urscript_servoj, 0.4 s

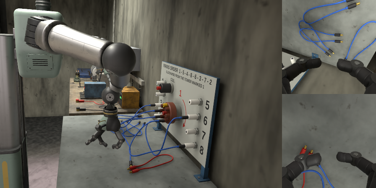R joints 79 51 -113 129 -71 -26 24, 328 -232 125, 0 -3 -100, -79 62 -2, 24, tips 0 -22 129, 23 100 131, 0 20 130, -23 100 131. L joints 77 90 -86 110 -63 12 23, 444 426 254, 20 -34 -92, 1 94 -35, 24, tips 0 22 129, 23 -102 129, 0 -20 130, -23 -101 131. Torso joints 927. Base. Camera 175 -1183 602, 28 93 -23, 96 -27 6
servoj([1.3730, 0.8920, -1.9668, 2.2588, -1.2395, -0.4507, 0.4194]) # right
rq_move(207) # right
set_thumb([0.000, -0.022, 0.129]) # right
set_index([0.023, 0.100, 0.131]) # right
set_middle([0.000, 0.020, 0.130]) # right
set_ring([-0.023, 0.100, 0.131]) # right
servoj([1.3506, 1.5702, -1.5097, 1.9195, -1.1039, 0.2031, 0.3967]) # left
rq_move(206) # left
set_thumb([0.000, 0.022, 0.129]) # left
set_index([0.023, -0.102, 0.129]) # left
set_middle([0.000, -0.020, 0.130]) # left
set_ring([-0.023, -0.101, 0.131]) # left
set_torso([0.927])
set_base([0.000, 0.000, 0.0000])

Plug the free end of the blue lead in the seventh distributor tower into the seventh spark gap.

servoj([1.3659, 0.4387, -2.0908, 1.9307, -1.2838, -0.3003, 0.1774]) # right
set_thumb([0.000, -0.022, 0.128]) # right
set_index([0.023, 0.103, 0.129]) # right
set_ring([-0.023, 0.103, 0.128]) # right
servoj([1.3513, 1.5721, -1.5092, 1.9237, -1.1038, 0.2025, 0.3990]) # left
set_ring([-0.023, -0.103, 0.128]) # left
set_base([0.000, 0.000, 0.0002])
